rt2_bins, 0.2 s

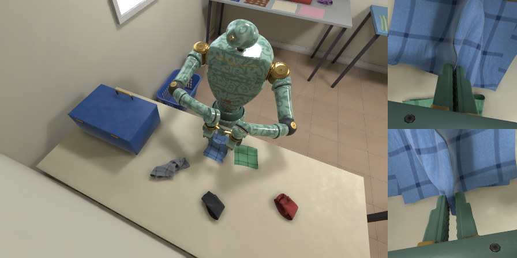R 533 17 49, 1 8 -100, 100 -5 1, 10. L 540 122 52, -1 -19 -98, -100 3 1, 3. Base. Camera 1077 148 960, -51 -23 -83, -42 91 1

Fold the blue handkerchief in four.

0 128 129 127 128 128 128 148 128 128 128 128 128 128 248 128 128 128
